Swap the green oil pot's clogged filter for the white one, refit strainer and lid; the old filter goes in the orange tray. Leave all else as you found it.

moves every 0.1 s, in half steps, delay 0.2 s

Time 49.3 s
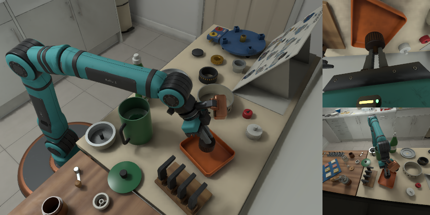C548 R532670364549586482535500594013

R498550502
R498546502
R498536502
R498524502
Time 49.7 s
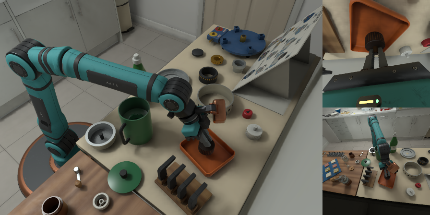C548 R532676364548586482535500594013

R498514500
hold
R498500500
hold
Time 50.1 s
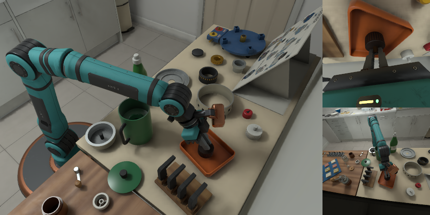C548 R532681364549586482535500594013

hold
R498500500500500500515
R498498500
hold
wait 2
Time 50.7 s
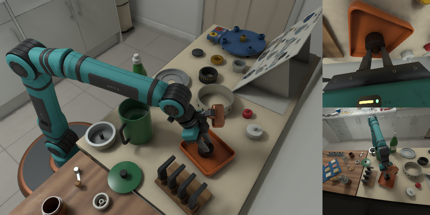C548 R532681364548586482535500594028

hold
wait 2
R490470504
R488444510500498500500
R508428522500492500500
